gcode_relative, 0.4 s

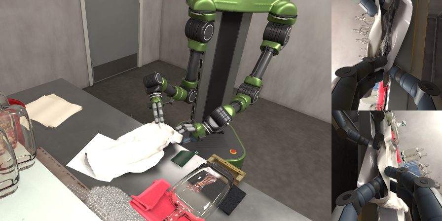R 507 -457 789, 100 2 -10, 10 -20 97, 0, tips 0 -6 146, 12 5 147, -12 4 147. L 583 -400 766, 32 -94 10, 3 -9 -100, 0, tips 0 8 146, 12 -8 147, -12 -6 147. Camera 1350 -570 1403, -83 13 -55, 11 99 7

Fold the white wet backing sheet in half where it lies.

T2 G91 G1 X-2.4 Y4.0 Z-1.1
T2 M100 (thumb) 0.0 -6.1 -2.8
T2 M100 (index) 0.0 5.2 -1.8
T2 M100 (middle) 0.0 5.9 -2.7
